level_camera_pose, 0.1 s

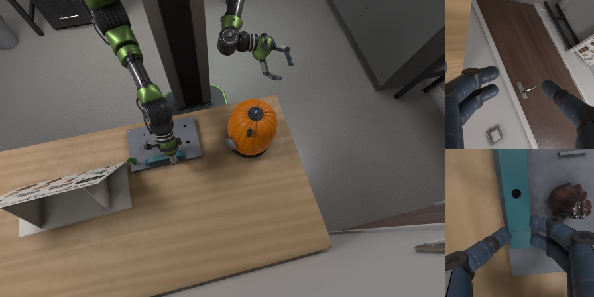R -188 901 320, 0 100 3, -24 -3 97, 19, tips 0 -18 145, 12 18 147, -12 18 146. L 235 749 606, 74 52 -42, 66 -47 58, 48, tips 0 33 145, 12 -32 146, -12 -32 147. Base. Camera 959, 0 93 36, 100 -1 0
R453725330500600503476497597019t500500500i500500500m500500500 L559687402574552458566453558048t500500500i500500500m500500500 B500500500

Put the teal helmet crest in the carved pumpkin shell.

R455717330500600504479496598004t500512495i500489496m500491497 Lt500500501
